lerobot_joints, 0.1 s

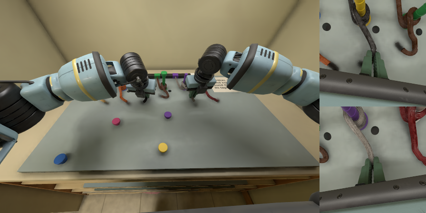R joints 123 37 -85 93 77 -84 51, 620 -187 847, 27 2 -96, 8 -100 0, 6. L joints 121 20 -85 89 -115 80 -122, 631 41 846, 43 -9 -90, -22 -98 0, 6. Torso joints 296. Base. Head -3 47. Camera 227 -4 1196, 68 -4 -73, -5 -100 0
{"right_j1.pos": 122.6, "right_j2.pos": 36.9, "right_j3.pos": -85.1, "right_j4.pos": 92.9, "right_j5.pos": 76.6, "right_j6.pos": -84.2, "right_j7.pos": 51.3, "right_grip.pos": 6, "left_j1.pos": 120.9, "left_j2.pos": 19.7, "left_j3.pos": -85.1, "left_j4.pos": 89.2, "left_j5.pos": -115.2, "left_j6.pos": 79.8, "left_j7.pos": -122.0, "left_grip.pos": 6, "t1.pos": 295.6, "forward.pos": 0.0, "left.pos": 0.0, "turn_left.pos": 0.0, "pan.pos": -3.0, "tilt.pos": 47.1}

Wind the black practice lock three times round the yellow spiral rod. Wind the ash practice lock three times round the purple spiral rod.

{"right_j1.pos": 122.5, "right_j2.pos": 36.5, "right_j3.pos": -85.1, "right_j4.pos": 92.1, "right_j5.pos": 76.5, "right_j6.pos": -83.9, "right_j7.pos": 50.9, "right_grip.pos": 24, "left_j1.pos": 120.6, "left_j2.pos": 19.6, "left_j3.pos": -85.2, "left_j4.pos": 88.5, "left_j5.pos": -115.4, "left_j6.pos": 79.4, "left_j7.pos": -122.4, "left_grip.pos": 24, "t1.pos": 295.6, "forward.pos": 0.2, "left.pos": 0.1, "turn_left.pos": 0.0, "pan.pos": -3.1, "tilt.pos": 46.9}
